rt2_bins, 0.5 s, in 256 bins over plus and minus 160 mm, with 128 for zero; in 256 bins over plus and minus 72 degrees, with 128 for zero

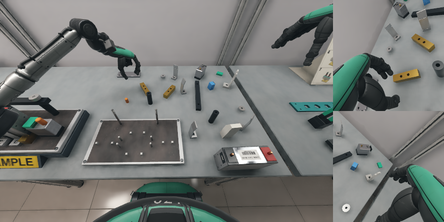R 502 -397 270, 0 1 -100, 98 18 0, 96, tips 15 -12 123, 21 106 124, 4 106 125, -13 107 122, -28 104 102. L 597 167 127, -1 0 -100, -73 68 1, 43, tips 15 -17 124, 24 -75 125, 6 -76 125, -10 -40 66, -21 -39 60. Base. Head 0 45. Camera 136 0 435, 61 0 -79, 0 -100 0

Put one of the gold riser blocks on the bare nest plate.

0 122 99 131 128 128 128 0 128 128 128 128 128 128 128 128 128 128 128 128 128 128 128 149 97 82 128 127 101 147 128 127 128 127 128 128 129 129 128 127 128 128 129 128 128 128 128 128 128 128
